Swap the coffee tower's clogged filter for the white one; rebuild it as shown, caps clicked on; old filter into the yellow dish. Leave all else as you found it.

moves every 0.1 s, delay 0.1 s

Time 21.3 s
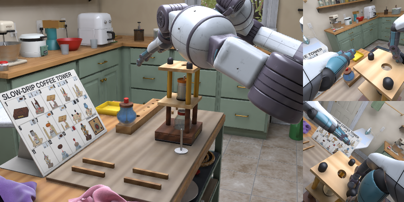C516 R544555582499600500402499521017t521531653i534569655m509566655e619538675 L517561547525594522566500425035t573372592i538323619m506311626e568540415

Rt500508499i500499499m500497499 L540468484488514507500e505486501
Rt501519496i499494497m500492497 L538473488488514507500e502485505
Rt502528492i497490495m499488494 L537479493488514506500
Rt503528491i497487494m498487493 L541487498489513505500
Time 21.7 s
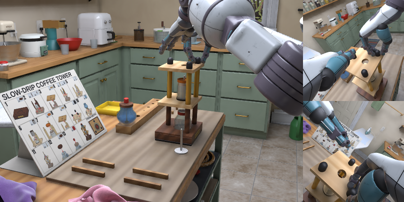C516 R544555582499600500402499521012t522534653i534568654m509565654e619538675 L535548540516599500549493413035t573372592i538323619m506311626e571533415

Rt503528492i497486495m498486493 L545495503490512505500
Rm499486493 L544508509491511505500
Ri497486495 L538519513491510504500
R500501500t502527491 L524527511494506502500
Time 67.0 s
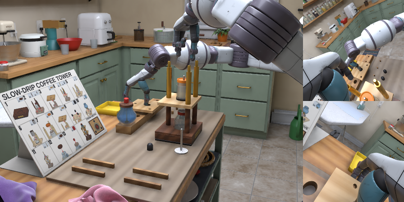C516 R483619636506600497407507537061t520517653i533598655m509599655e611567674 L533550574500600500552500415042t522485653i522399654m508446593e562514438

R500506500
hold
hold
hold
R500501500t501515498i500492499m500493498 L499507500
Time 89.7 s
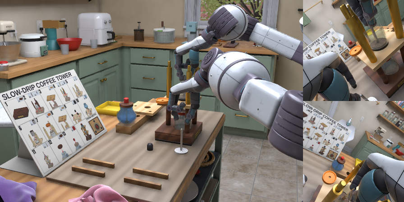C516 R532570573493600504415491552000t520546653i525568655m509554584e609530660 L528600536493600505582509444011t522464653i523420654m508445593e575556404

R501473500m500500496
R500468501
R499466505m500501497
R498468511
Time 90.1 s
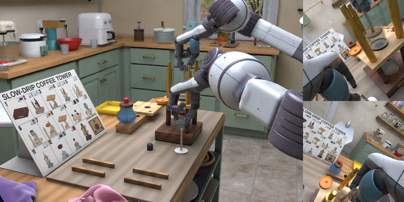C516 R532558573493600504415491552000t520546653i525568655m509555580e611524659 L528600536493600505582509444011t522464653i523420654m508445593e575556404

R497472526e516489512
R496477541500499500500e522495522
R495479549e524501527
R493480552500498500500e523504526
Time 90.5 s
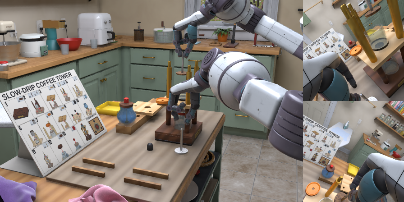C516 R531547588493600504415492551000t520546653i525568655m509556579e619522667 L528600536493600505582509444011t522464653i523420654m508445593e575556404

R490482551e523503524
R487487550500498500500
R481495549
R474504547500498501500
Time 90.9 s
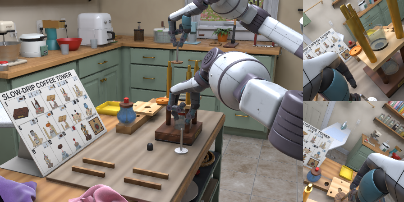C516 R525542609493600504413492549000t520546653i525568655m509556579e627525676 L528600536492600505582509444011t522464653i523420654m508445593e575556404

R468515542e502516510
R464522535501499500500e498514505
R462527528501498500500
R461531523t504510497
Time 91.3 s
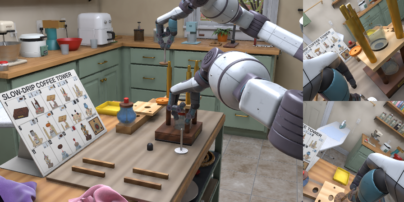C516 R511550625494600504412492547000t520546653i525568655m509556579e625532678 L528600536492600505582509444011t522464653i523420654m508445593e575556404

R461533522500499501500
R461533522500499502500e487521497
R461533522500498502500e488518496
R461532521e484517492
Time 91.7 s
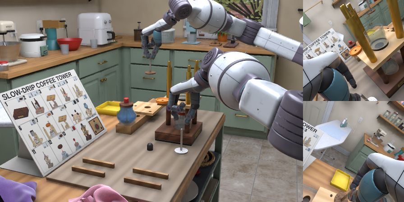C516 R494563634493600504411492545000t521546653i525569655m509556579e619540676 L528600536493600505582509444011t522464653i523420654m508445593e575556404

R461533520500499501500e483518490
R460533521500499501500
R460533521501498501500
R460532522
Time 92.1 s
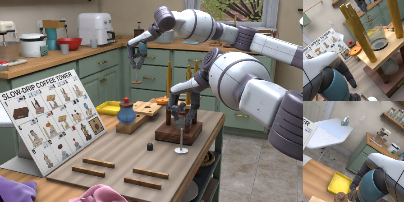C516 R478577643494600504410493543000t521546653i525569655m509556579e612548671 L528600536492600505582509444011t522464653i523420654m508445593e575556404

R461532521500498502500e479518482
R461532520e479517479
R463530519e478517476
R466530517501499501500e478517473
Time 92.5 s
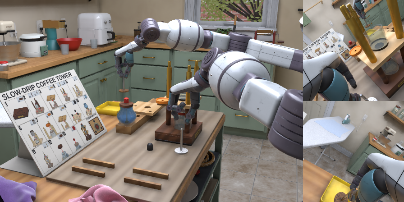C516 R464588651493600503409493541000t521546653i524569655m509556579e605553664 L528600536492600504582509444011t522464653i523420654m508445593e575555404

R473521513
R482514508501499502500
R491505504
hold
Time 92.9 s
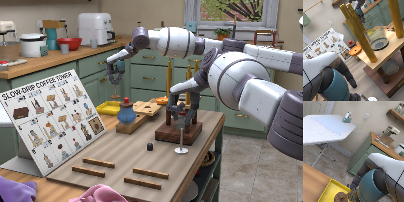C516 R454597657493600503409492540000t521546653i524569655m509556579e597559654 L528601536493600505582509444011t522464653i523420654m508445593e575556404

hold
hold
hold
hold
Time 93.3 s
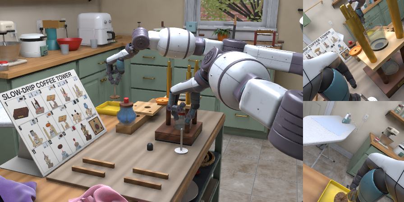C516 R454597657492600504409491540000t521546653i524569655m509556579e597559654 L528600536493600505582509444011t522464653i523420654m508445593e575556404

R500509499
R501519499
R501530500
R500533501
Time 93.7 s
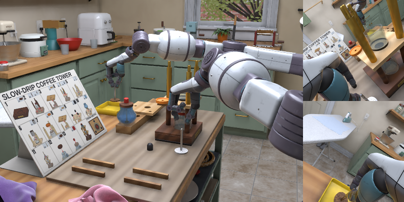C516 R454603656492600504409491540000t521546653i524569655m509556579e597563656 L528600536493600505582509444011t522464653i523420654m508445593e575556404

R500531500e500513503
R500523499
R501515500
R501512500
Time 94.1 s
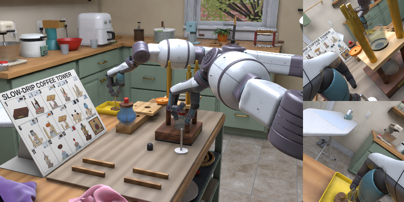C516 R454613656492600504409491540000t521546653i524569655m509556579e598567656 L528600536493600505582509444011t522464653i523420654m508445593e575555404

R500506501
hold
hold
R500502500t503507498i501493498 L500507500
R500501499t501502499i500498499 L501514500
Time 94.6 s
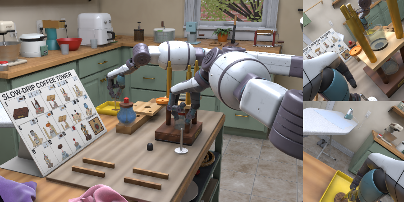C516 R454615656491600504409491540000t521546653i524569655m509556579e598569657 L528600536493600505582509444011t522464653i523420654m508445593e575555404

Rt500499500i500501500 L501522500
L501525500500499499500
Rt500499500 L501523500
R500498500t500499500i500501500 L501516500
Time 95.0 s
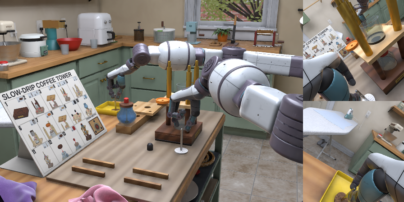C516 R454615656492600504409491540000t521545653i524570655m509556579e598569657 L529608536493600505583508444011t522464653i523420654m508445593e575557404

R500491500t500497500i499503500 L500509500
R500483500t501493500i499508499m500499503
R500474500t501491500i499510500m500500505
R500469500t500494500m500497507
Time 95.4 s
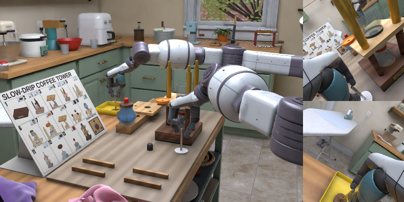C516 R454612656492600504409491540002t521542653i524573655m509555579e598567657 L529613536494600505583508445011t522464653i523420654m508445593e575558404

R500472500t500497500m500499508
R500479500m500501506e499486497
R500490500m500501505
L500500500
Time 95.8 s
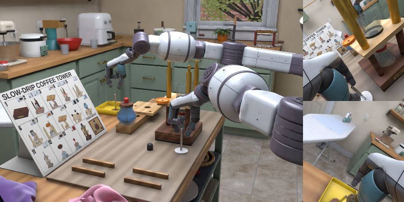C516 R454600656492600504409491540012t521536653i523581655m509554589e597561655 L529613536493600505583508445011t522464653i523420654m508445593e575558404

Rm500500503
hold
Rm500500502 Lt500498500
Lt500495500i500503500
hold
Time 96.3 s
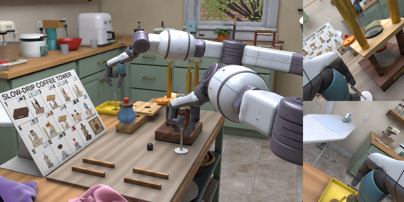C516 R454600656492600504409491540012t521535653i523581655m509554592e597561655 L529613536493600505583508445010t522464653i523420654m508445593e575558404

Lt500496500
Lt500496500i500503500
Li500503500
Lt499497500i500503500
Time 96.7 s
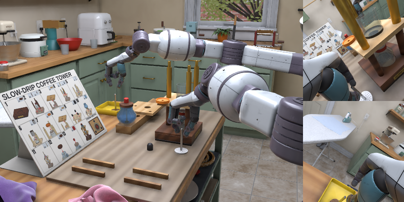C516 R454600656492600504409491540012t521535653i523581655m509554593e597561655 L529613536493600505583508445003t522458653i524423655m508445593e575558404

Lt499497500i500503500
Lt500496500i501503500
Lt500496500i500503500
Lt500496500i500504500
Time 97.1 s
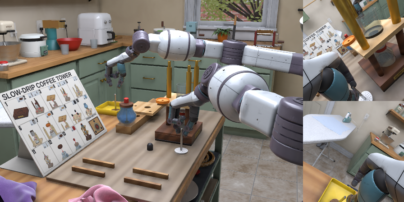C516 R454600656492600504409491540012t521535653i523581655m509554593e597561655 L529613536493600505583508445000t521454653i524427655m508445593e575558404

Lt500501500i500501500
Lt500498499i500502499
Lt501494498i501505498m500500497
Lt501490497i501507497m500501496
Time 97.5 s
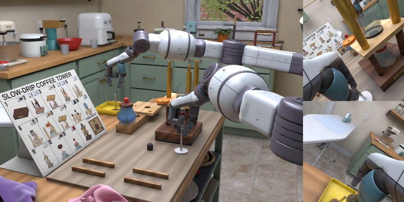C516 R454600656492600504409491540012t521535653i523581655m509554593e597561655 L529613536493600505583508445000t521454653i524428655m508445593e575558404

Lt501491497i501507498
Lm500500496
Lm500500496
Lt501493498i501508498m500500496
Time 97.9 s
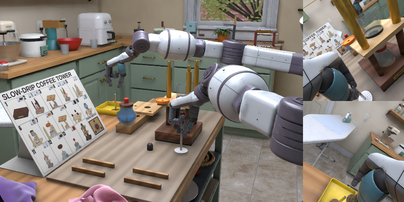C516 R454600656492600504409491540012t521535653i523581655m509554593e597561655 L529613536493600505583508445000t521452652i524428654m508446588e575558404

Lm500500496
Rt500495501i500507501m499500505
Rt499480503i501521503m498507527 Lm500500496
Rt500467502i504536501m498534552
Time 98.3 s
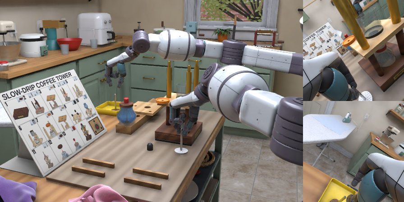C516 R454600656492600504409491540013t521535653i523582655m509554594e597561655 L529613536493600505583508445000t521452653i524429655m509446583e575558404

Rt500458498i509537498m500562554 Lm500500497
Rt501468496i506526496m502569533 Lm500499498
Ri506514497m501539510
Ri503506498m501521500
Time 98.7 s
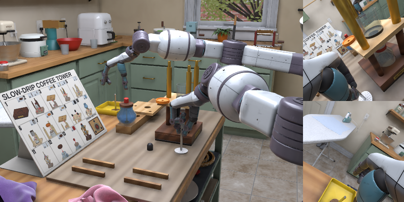C516 R454600656492600504409491540112t521490653i531626655m508619655e597561655 L529613536493600505583508445000t521452653i524429655m509445580e575558404

hold
R501500499t500501501i501497501m501498500 L500499500
R508500498500499499500t500505501i501496500m500490500 L500491500
R517501497500498499500t500508501i501494499m500488500 L500482500
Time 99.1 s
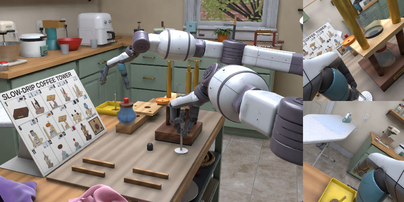C516 R455600656492600504409491540118t522487652i533624655m509626655e598561657 L529612536494600505583508445000t521452653i524429655m509445579e575558404

R530502496500497499500t500510501i500493499m500490500 L499472501
R541503495499495499500t500511500m500490500 L497466503500499500500
R549503494499494498500t500511500i500495499m500489500e538501545 L490459507500497500500e491480511
R552504492499494498500t500511500i500493500m500489500e539500541 L483454511500495500500e487473517
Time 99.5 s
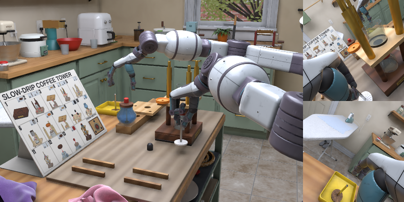C516 R468601654492600504407492535094t522500653i534616655m509612655e611562673 L528600536493600505583509446000t521452653i524429655m509445579e574553405

R552504491498494497500t500511500i500490500m500489500e539501537 L480451513500494500500e485467522
R552505491498493497500t500511500i500489500m500495500e538503533 L479449513500494500500e487465523
R552504492498493497500t500510500i500489500m500495500e537504530 L479449513499494500500
R552504491499493497500t500501500i500500499e537503527 L479449513499493500500
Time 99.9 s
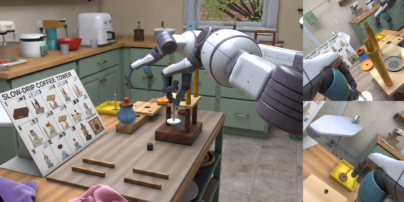C516 R490602650494600503404493526069t522513653i534604655m509601655e627563688 L519580541493600505588508453000t521452653i524429655m509445579e569539414

R552503491499494497500t500504500i500499500m500494499e538502525 L481449515500493501500
R553504491499494497500t499500500i500498500m500499500e538501523 L484450518500493501500
R553504491498494497500t499500500i500499500e537504521 L496456526500492500500
R552504492498493497500t500503500i500497500m500499500e537503519 L509463534500490500500
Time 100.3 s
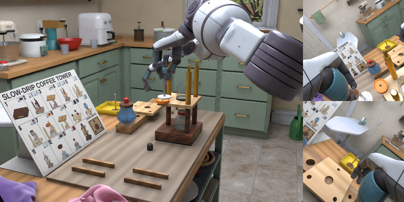C516 R512604646496600502402495518062t521516653i533601655m509597654e643564698 L512559548493600504592508462000t521452653i524429655m509445579e565524426

R552504492499493497500t500501500m500501500e537501517 L524479539500491501500
R552503492499494497500t500502500i500499500m500499500e536502515 L534493540499492501500
R549504491499494497500i500498500m500501500e534503513 L538505536499493501500
R544504492499494497500e533502512 L536508532500494500500
